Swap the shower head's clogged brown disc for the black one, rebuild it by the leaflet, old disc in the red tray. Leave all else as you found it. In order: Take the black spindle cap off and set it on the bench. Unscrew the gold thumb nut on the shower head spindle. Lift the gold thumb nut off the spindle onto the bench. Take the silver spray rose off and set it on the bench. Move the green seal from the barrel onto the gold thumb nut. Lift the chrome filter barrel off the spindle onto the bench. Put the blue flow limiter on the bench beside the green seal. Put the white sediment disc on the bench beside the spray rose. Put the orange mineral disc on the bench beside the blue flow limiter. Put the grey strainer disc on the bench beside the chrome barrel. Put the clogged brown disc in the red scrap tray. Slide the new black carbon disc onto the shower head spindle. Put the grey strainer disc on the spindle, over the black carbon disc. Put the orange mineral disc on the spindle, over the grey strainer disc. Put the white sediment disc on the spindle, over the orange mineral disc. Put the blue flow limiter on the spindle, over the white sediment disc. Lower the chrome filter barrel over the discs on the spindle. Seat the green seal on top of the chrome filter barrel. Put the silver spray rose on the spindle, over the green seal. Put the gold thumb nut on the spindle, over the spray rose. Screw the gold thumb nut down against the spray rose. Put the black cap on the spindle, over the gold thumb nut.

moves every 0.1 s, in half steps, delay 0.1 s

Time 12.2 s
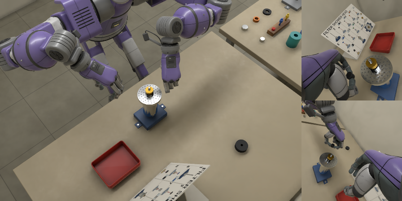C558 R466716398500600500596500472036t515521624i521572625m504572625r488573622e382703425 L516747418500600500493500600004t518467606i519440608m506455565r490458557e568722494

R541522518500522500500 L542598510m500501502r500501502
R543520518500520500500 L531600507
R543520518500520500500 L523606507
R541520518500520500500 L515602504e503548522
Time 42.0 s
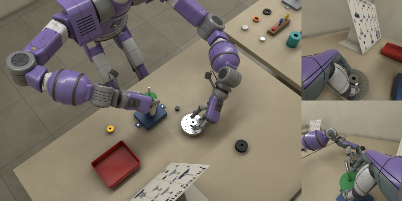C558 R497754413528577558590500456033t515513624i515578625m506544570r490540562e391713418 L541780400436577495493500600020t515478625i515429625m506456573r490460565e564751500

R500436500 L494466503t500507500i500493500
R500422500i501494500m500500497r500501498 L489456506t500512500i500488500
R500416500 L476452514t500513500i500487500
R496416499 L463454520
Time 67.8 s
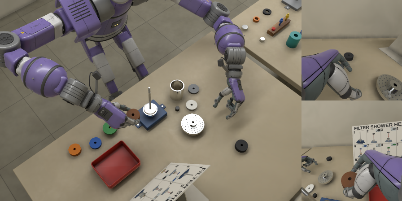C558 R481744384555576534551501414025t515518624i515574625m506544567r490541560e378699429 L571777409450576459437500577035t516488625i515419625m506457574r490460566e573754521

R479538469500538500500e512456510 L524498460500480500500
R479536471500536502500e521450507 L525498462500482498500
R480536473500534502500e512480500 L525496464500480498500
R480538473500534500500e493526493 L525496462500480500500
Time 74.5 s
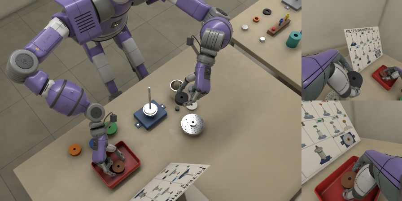C558 R466786357558577472456500410034t515513624i515581625m506543574r490540566e390711418 L522735404438577485477501597025t515482624i515426625m507456567r490459560e567739497

L410452534500534502500
L407468538500522500500
L411488538
L437514526t501494499m500499499r500500499
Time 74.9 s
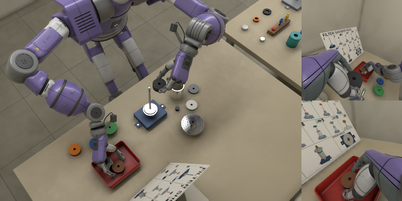C558 R466786357558577472456500410034t515513624i515581625m506543574r490540566e390711418 L503728412436577495493501600025t515482624i515426625m507456567r490459560e564736492

L468532513
L490526503
hold
hold
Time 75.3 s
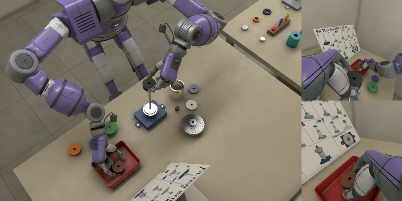C558 R466786357558577472456500410034t515513624i515581625m506543574r490540566e390711418 L498733414436577495493501600026t515482624i515426625m506455566r490459559e563740492

hold
L500502500
hold
L500506500
L502510500
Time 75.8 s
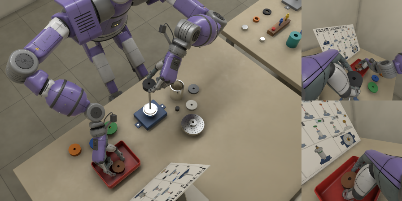C558 R466786357558577472456500410034t515513624i515581625m506543574r490540566e390711418 L498734414436577495493501600026t515482624i515426625m506455566r490459559e563740492

L502512500
L500510500
hold
hold
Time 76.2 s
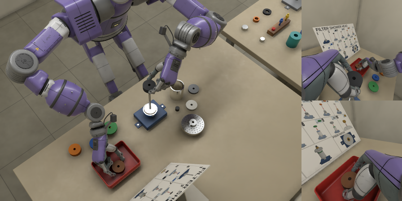C558 R466786357558577472456500410034t515513624i515581625m506543574r490540566e390711418 L498736414436577495493501600026t515482624i515426625m506455566r490459559e563741493

hold
L500526500
L500552500
L500568500
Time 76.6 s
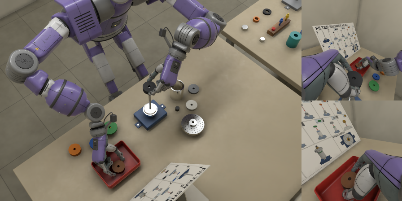C558 R466786357558577472456500410034t515513624i515581625m506543574r490540566e390711418 L498741414436577495493500600026t515482624i515426625m506455566r490459559e563745494

L500574500
L500580500e500540524
L500582502
L500578502
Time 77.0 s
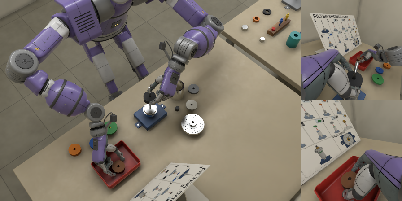C558 R466786357558577472456500410034t515513624i515581625m506543574r490540566e390711418 L498758414436577495493501600026t515481624i515426625m506455566r490459559e563754499

L500574500
L500556500
L500536500
L500516500
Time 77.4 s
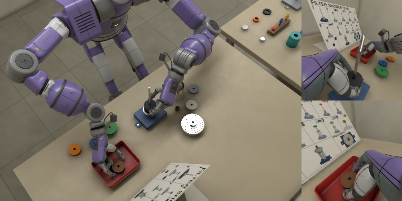C558 R466786357558577472456500410034t515513624i515581625m506543574r490540566e390711418 L498770414436577495493501600025t515481624i515426625m506455566r490459559e561760503

L500506500
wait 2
Lt500498500i500503500
Lt499500500i499500500
Lt500501500i500499500
Lt500502500i500498500
Lt500502500i500498500
Lt500503500i500497500
Lt500504500i500497500m500501502r500501502
Li500497500m500501505r500501504
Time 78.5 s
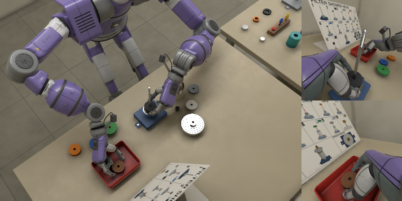C558 R466786357558577472456500410034t515513624i515581625m506543574r490540566e390711418 L498771414436577495493501600031t515485624i515422625m506456567r490459559e561761503

Lm500500506r500501505
Lm500500505r500500504
L508490501i500499500m500500503r500500503
L520474501
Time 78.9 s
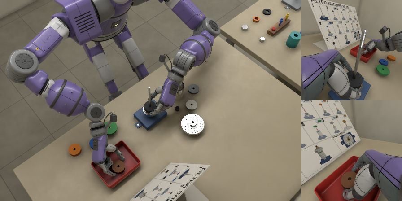C558 R466786357558577472456500410034t515513624i515581625m506543574r490540566e390711418 L499770414436577495493500600034t515487624i515420625m506456573r490460565e561760503

L543466504m500500501
L570464506
L586476517
L584494536
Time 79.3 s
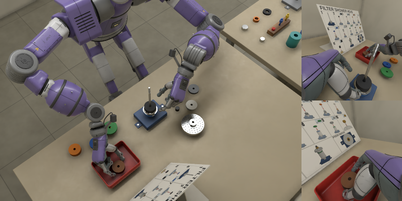C558 R466786357558577472456500410034t515513624i515581625m506543574r490540566e390711418 L512764416436577495493501600034t515487624i515419625m506456574r490460566e567756508

L581506553e537492569
L575508557
L576508559
L576510561
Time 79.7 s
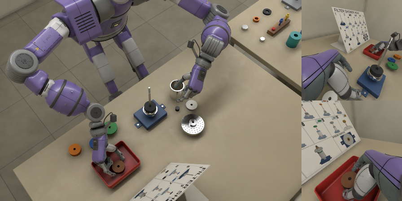C558 R466786357558577472456500410034t515513624i515581625m506543574r490540566e390711418 L529765428436577495493501600034t515487624i515419625m506456574r490460566e574755524

L576514563
L574520562
L569534556
L562550549
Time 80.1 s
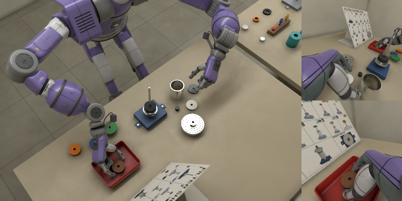C558 R466786357558577472456500410034t515513624i515581625m506543574r490540566e390711418 L545770441436577495493501600034t515487624i515419625m506456574r490460566e576754540

L544558534
L521554517
L507538505502500500500
L502518502
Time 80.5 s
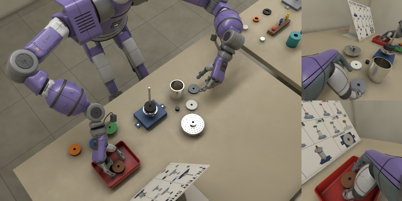C558 R466786357558577472456500410034t515513624i515581625m506543574r490540566e390711418 L551781446436576495493500600034t515487624i515419625m506456574r490460566e575756546

L500504500
Le502494500
hold
hold
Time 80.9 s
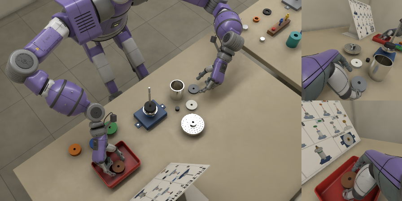C558 R466786357558577472456500410034t515513624i515581625m506543574r490540566e390711418 L551781446436577495493500600034t515487624i515419625m506456574r490460566e575756546

hold
L488506498
L475514498
L473520498
